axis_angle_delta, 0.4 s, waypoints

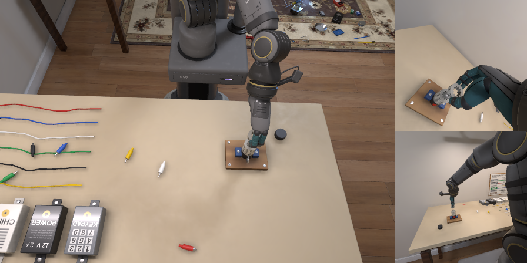R 491 160 130, 0 0 -100, 100 -10 0, 28, tips 13 17 104, 20 57 105, 6 56 105. Base. Camera 786 17 677, -48 0 -88, -4 100 2

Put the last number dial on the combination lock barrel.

position: 0.2 0.0 -2.4; rotation: -0.36 -0.64 -0.68 1.0; gripper: 1.3; thumb: 0.1 1.3 -0.3; index: -0.1 -0.7 -0.2; middle: 0.0 -0.6 -0.2
base: 0.0 0.0 0.0
